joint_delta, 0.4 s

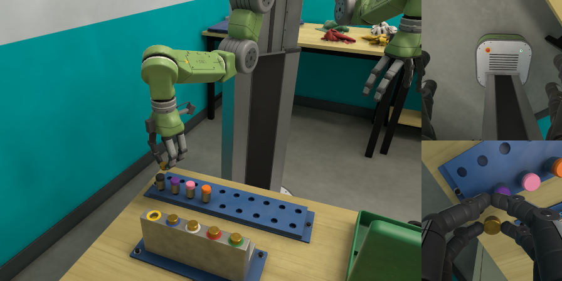R joints 62 -16 24 97 131 133 49, 227 -473 125, -1 1 -100, 94 34 0, 0, tips 18 -7 146, 18 6 146, -18 17 146, -18 -17 146. L joints -18 -46 87 74 114 154 -138, 374 103 283, 0 0 -100, 0 -100 0, 126, tips 18 74 147, 18 -74 147, -18 -74 147, -18 74 147. Torso joints 791. Base. Camera 904 -634 595, -79 33 -51, 39 92 -1

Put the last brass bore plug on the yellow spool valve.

R410656486371489523576500t500502499i500497499m500495498r500506498 B500500500
